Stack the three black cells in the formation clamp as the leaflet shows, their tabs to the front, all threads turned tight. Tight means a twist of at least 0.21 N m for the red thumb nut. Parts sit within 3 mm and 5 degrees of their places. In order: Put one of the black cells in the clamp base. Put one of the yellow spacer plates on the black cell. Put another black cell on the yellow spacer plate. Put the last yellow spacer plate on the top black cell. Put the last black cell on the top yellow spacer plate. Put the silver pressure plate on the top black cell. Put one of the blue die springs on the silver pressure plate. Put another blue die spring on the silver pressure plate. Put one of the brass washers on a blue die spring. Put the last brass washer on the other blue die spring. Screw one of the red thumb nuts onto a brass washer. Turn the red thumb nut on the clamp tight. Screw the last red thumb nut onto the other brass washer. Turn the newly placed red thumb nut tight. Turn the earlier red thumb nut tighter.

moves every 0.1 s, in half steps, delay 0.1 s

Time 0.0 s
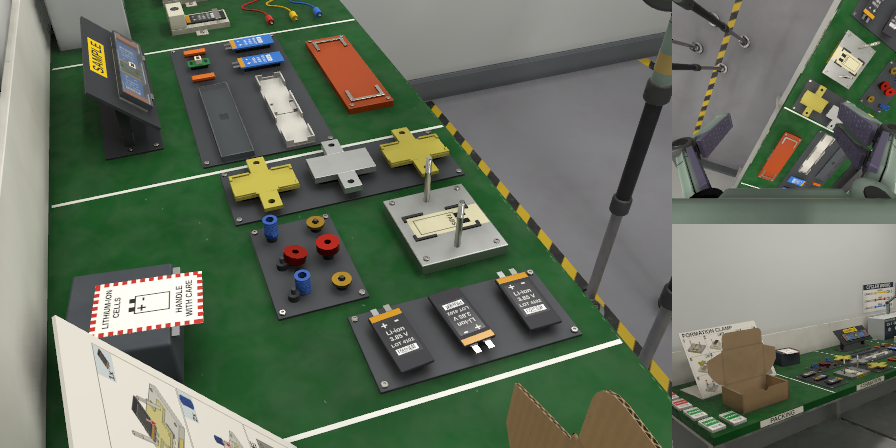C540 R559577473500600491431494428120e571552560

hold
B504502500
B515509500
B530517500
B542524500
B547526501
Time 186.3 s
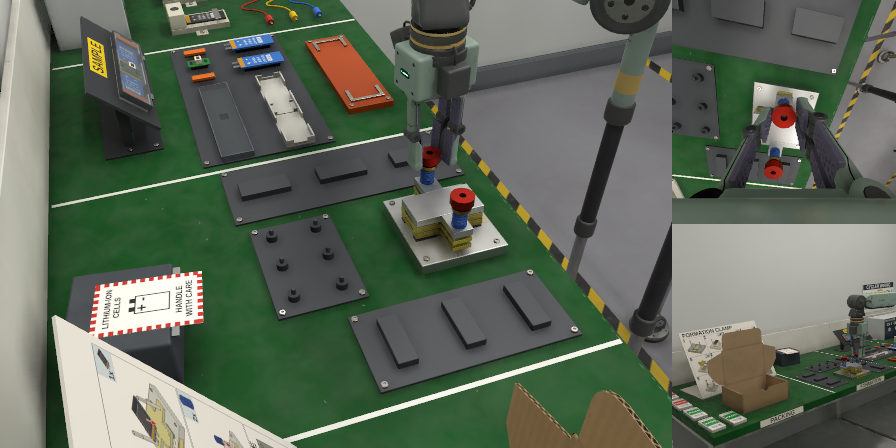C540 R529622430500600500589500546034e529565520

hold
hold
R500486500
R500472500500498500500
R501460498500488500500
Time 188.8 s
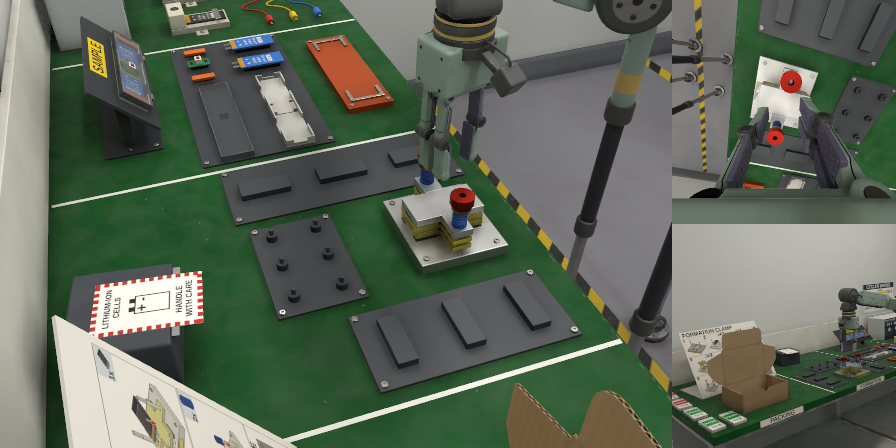C540 R534613416500600500421500438039e524572504

R503500486500398500500e501498487
R503500486500396500500e499502486
R506500485500396500500e501496487
R504500484500398500500e501496487
R504500484500398500500e498504483
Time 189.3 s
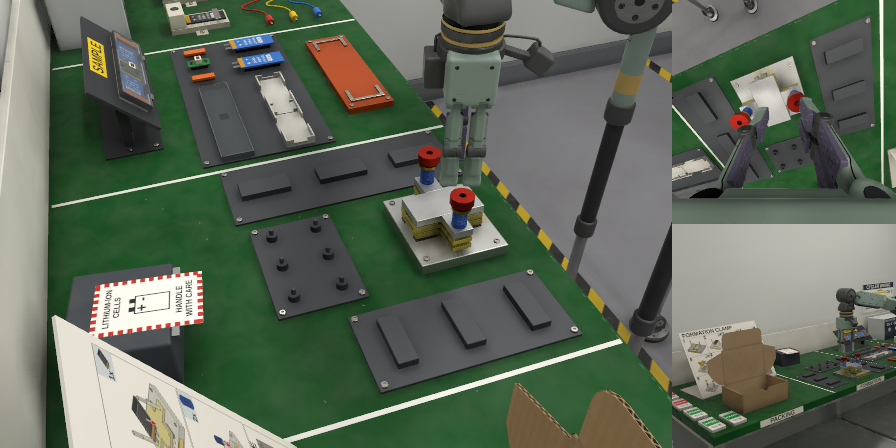C540 R535613412500600500504500400039e524572499

R504500484500398500500e500502484
R503500486500402500500e502494488
R504500489500414500500e500502488
R504504489500430500500e497510489
R502524492500456500500e494522494
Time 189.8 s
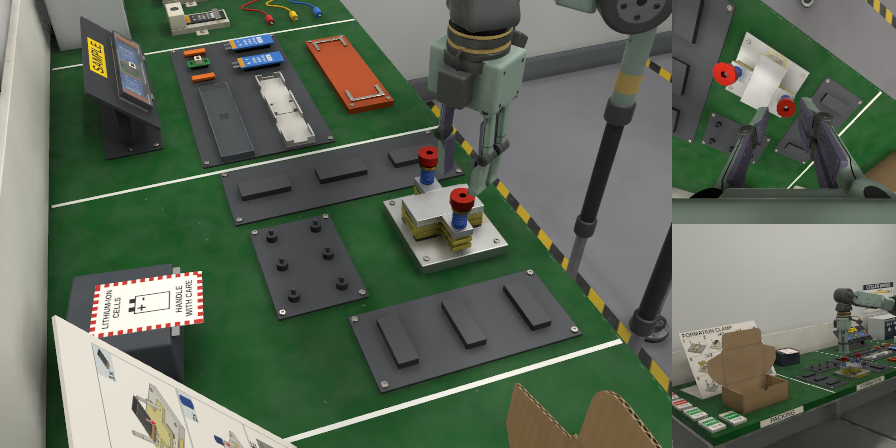C540 R537613408500600500578500438039e524572495

R501542498500478500500
R500544500
R500534500
R500518500
hold
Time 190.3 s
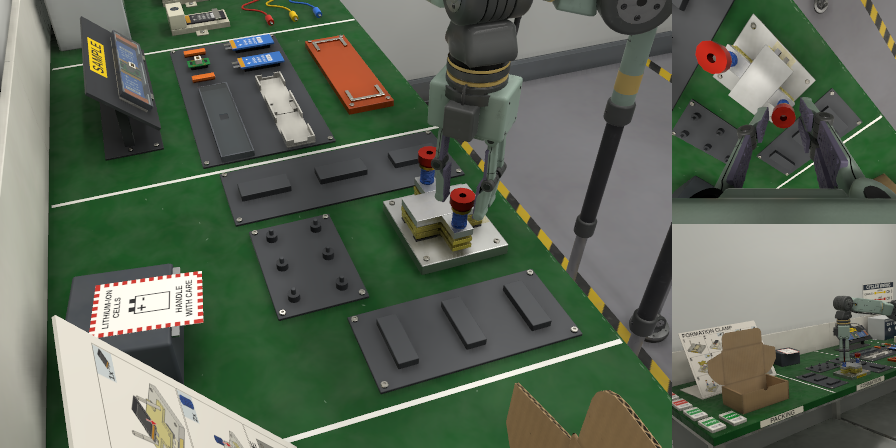C540 R537622407500600500587500451039e522578495

R500500500
hold
hold
hold
R500500500500500500471
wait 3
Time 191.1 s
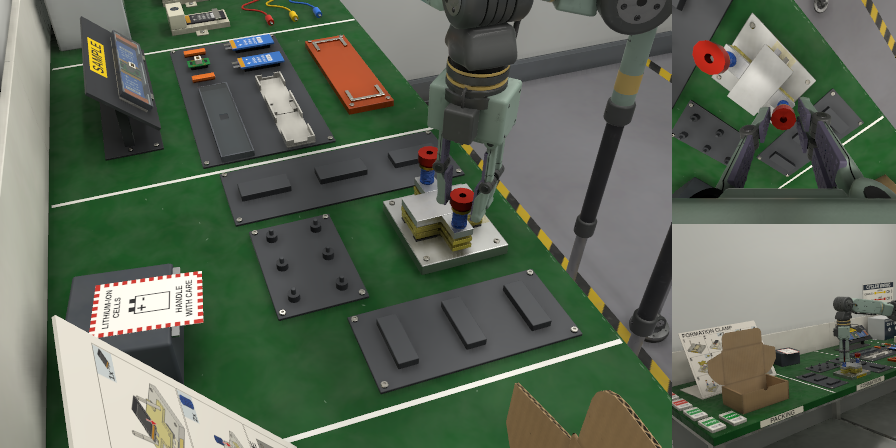C540 R537622407500600500587500450031e522578495

hold
hold
hold
hold
R500500500500508500500
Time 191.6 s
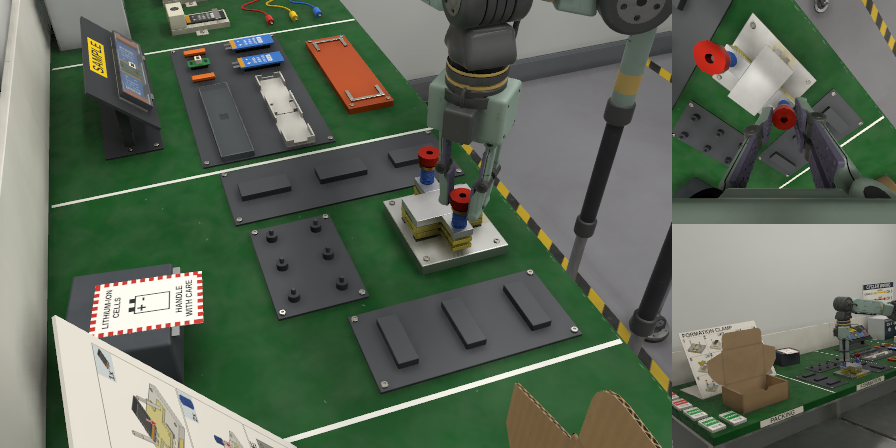C540 R537622407500600500587500450027e522578495

R500500500500524500500
R500500500500550500500
R500500500500580500500
R500500500500600500500
R500500500500610500500
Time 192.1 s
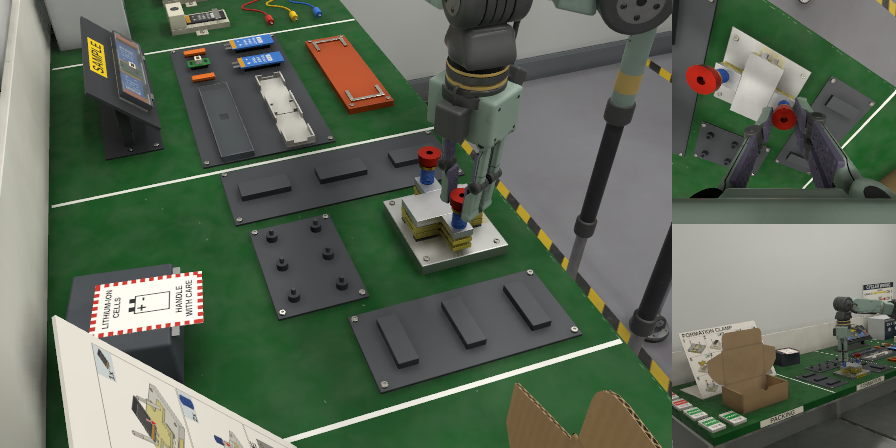C540 R537622407500600500564500423027e523576496

R500500500500614500500
R500500500500616500500
R500500500500616500500
R500500500500614500500e505484503
R500500500500612500500e502494501
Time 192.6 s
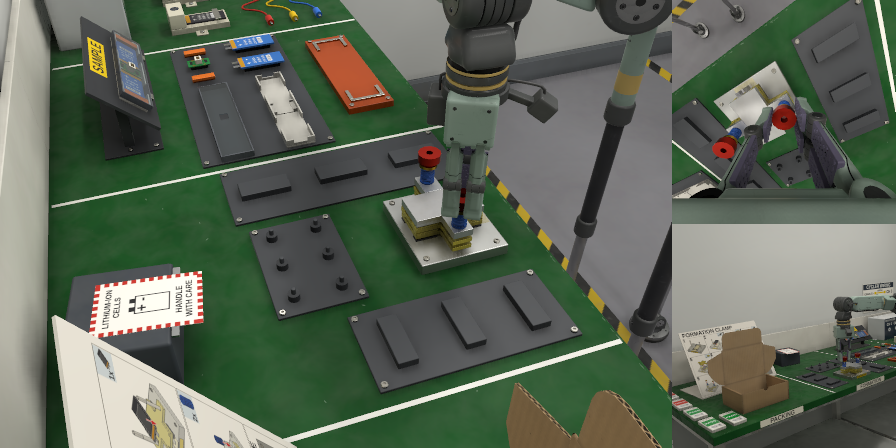C540 R537622407500600500468500405027e525568497

R500500500500614500500e500500500
R499500502500614500500e498506499
R499500502500616500500
R501500503500598500500e504490500
R502500501500570500500e497508498
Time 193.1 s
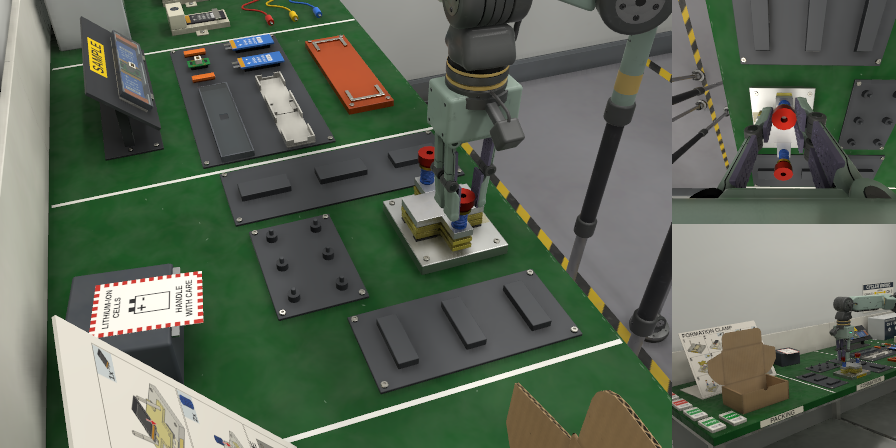C540 R537622407500600499402500479027e526567497

R502500501501548498500
R502500501501540498500e498504499
R501500503501538498500
R501500503501538498500
R501500503501538498500
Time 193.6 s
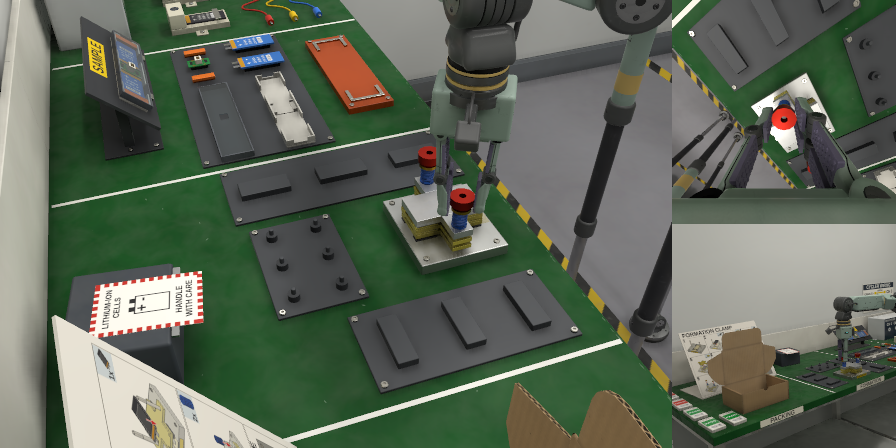C540 R537622407500600499404500527027e525567497

R502500501501538498500e501498498
R502500501501538498500e495514497
R502500501501540498500e494518499
R502500501501540498500
R502500501500538500500
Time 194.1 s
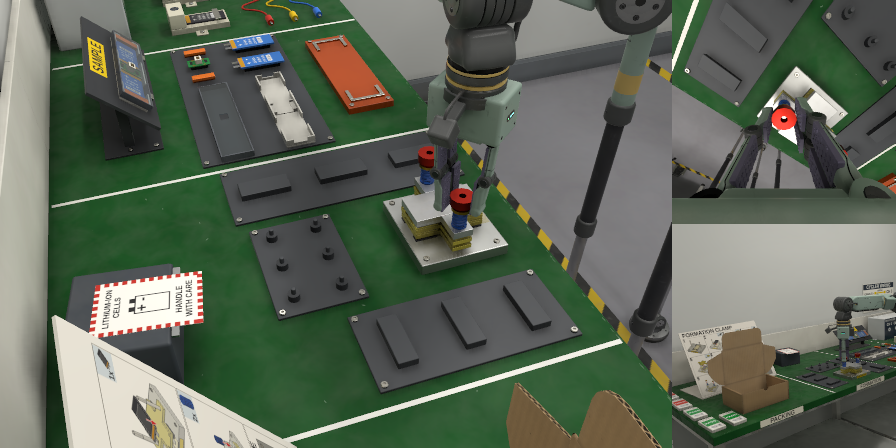C540 R537622407500600500419500558027e525568497

R502500501500556500500e503490502
R502500501501586498500e497506501
R502500501501588498500
R502500501501566498500e502494501
R502500501500548500500
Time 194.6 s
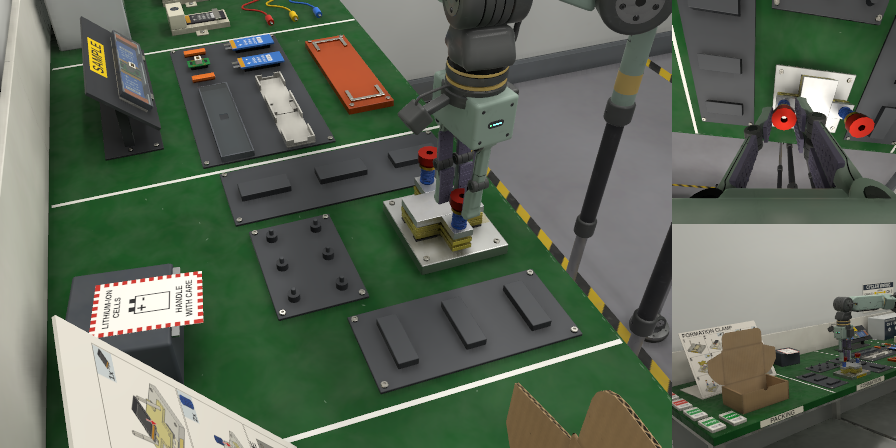C540 R536623407500600500465500594027e526567497

R502500501500542500500e499502502
R502500501500540500500e494518499
R502500501500538500500
R502500501500538500500e497506501
R500500500500500500500e500500500
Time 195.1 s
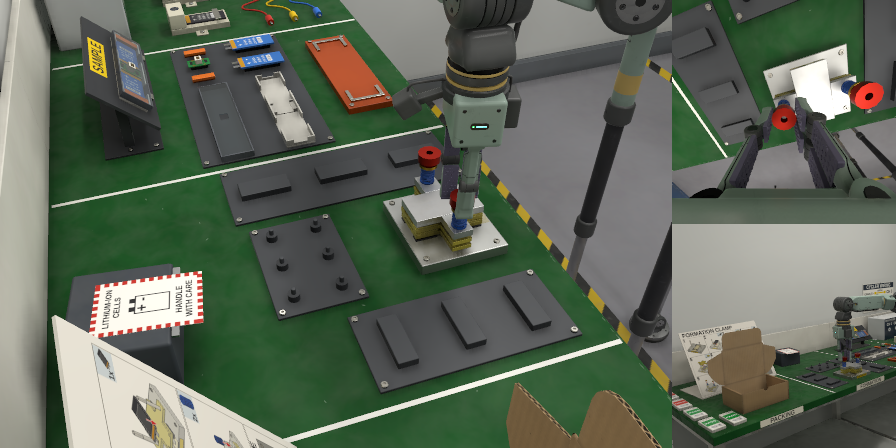C540 R536623407500600500503500600027e525568497

hold
hold
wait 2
R500500500500500500500
R498500499500512500500
R497500501500526500500
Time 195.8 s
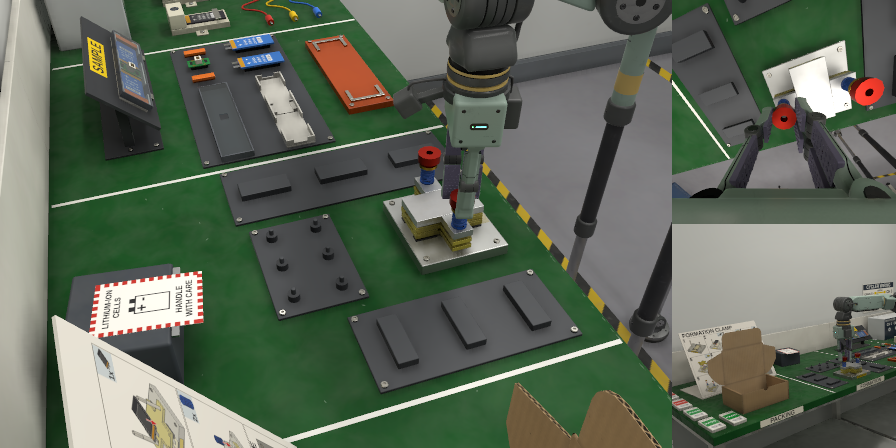C540 R537623407500600500503500600027e525568497

R497500501500548500500e502492504
R497500501498564499500e496512502
R497500501498556499500
R497500501500540500500e497508501
R497500501500522500500
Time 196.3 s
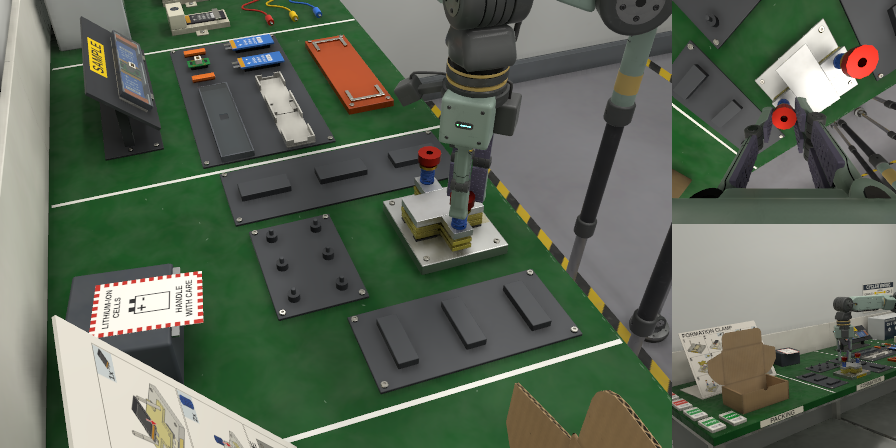C540 R537623407500600500540500592027e525568497

R497500501500510500500
hold
hold
R497500501500502500512
hold
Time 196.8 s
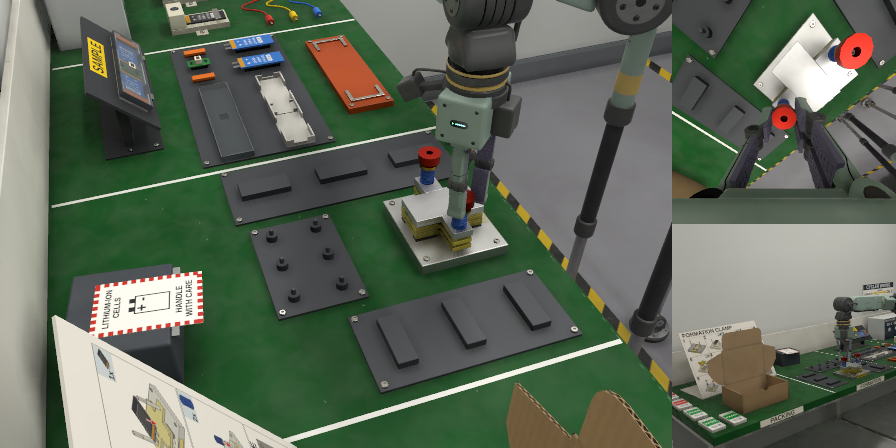C540 R537623407500600500548500588027e525569497

hold
hold
hold
hold
hold
hold
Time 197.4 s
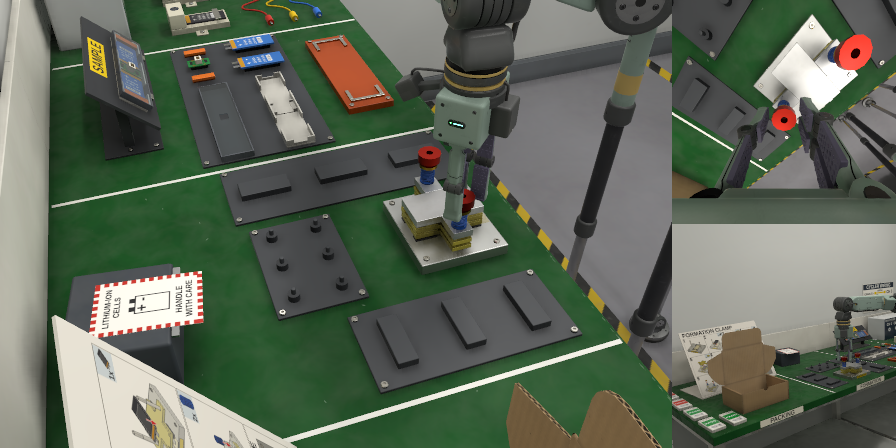C540 R536623407500600500549500587039e525569497

R500488500500500500521
R502472501
R504450505497500501500
R509434512495500504500
R522424526486500513500e510478543
R536424541477500519500e506494566
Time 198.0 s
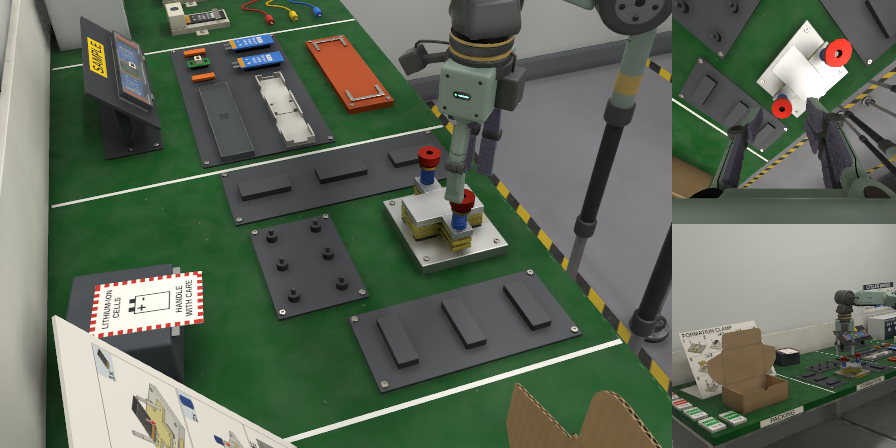C540 R537613409499600498549502587059e527564499

R539432549475500520500e509494577
R534442545477500517500e515488571
R527458534483500513500
R516476521491500508500
R507490508495500504500
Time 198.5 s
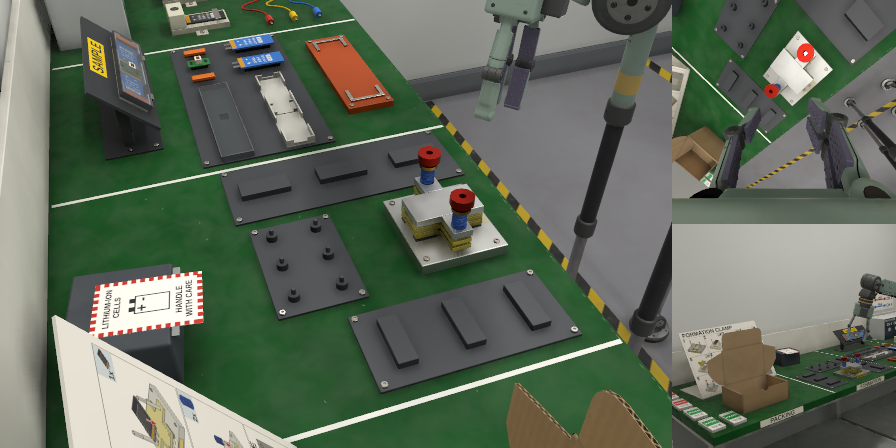C540 R546596419483596478547528584060e530561516

hold
hold
R500500500501500498500
hold
hold
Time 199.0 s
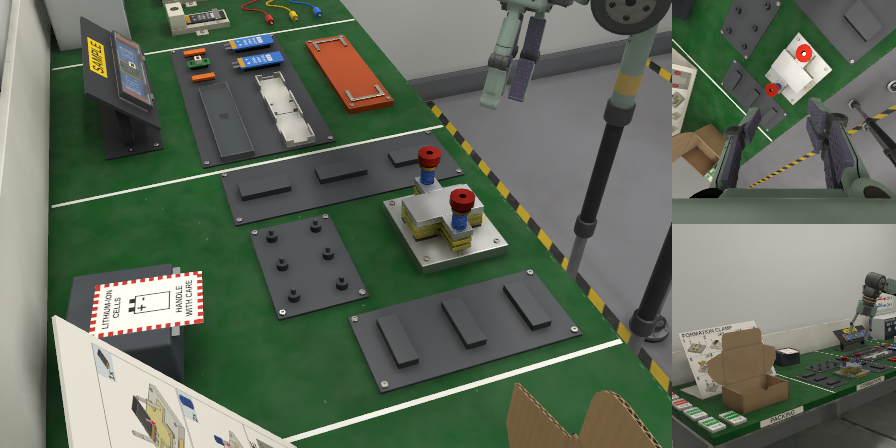C540 R547595421481595476546530583060e530560518

hold
hold
hold
hold
hold
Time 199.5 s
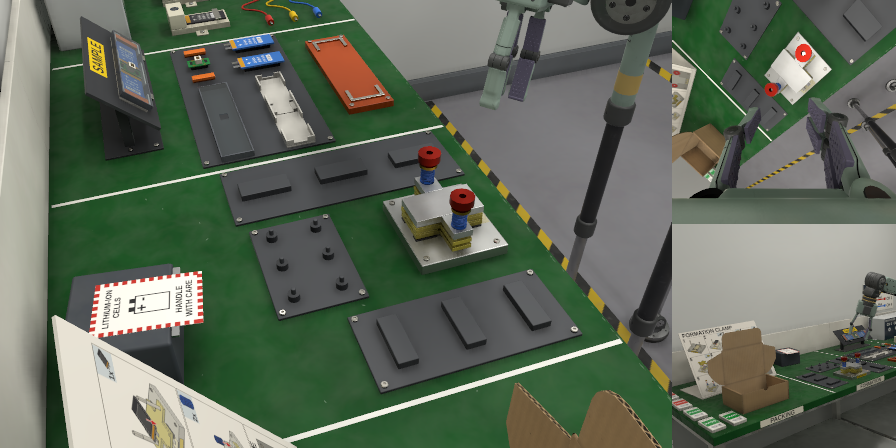C540 R547595421481595476546530583060e530560518

hold
hold
hold
hold
hold
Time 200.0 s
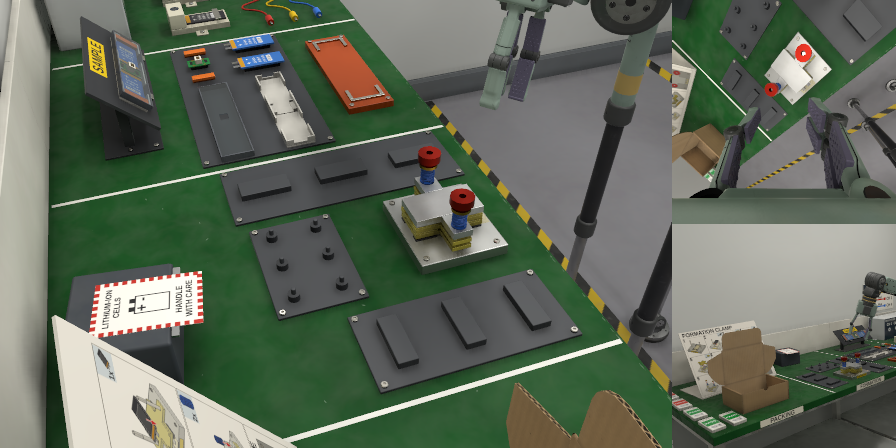C540 R547595421481595476546530583060e530560518

done
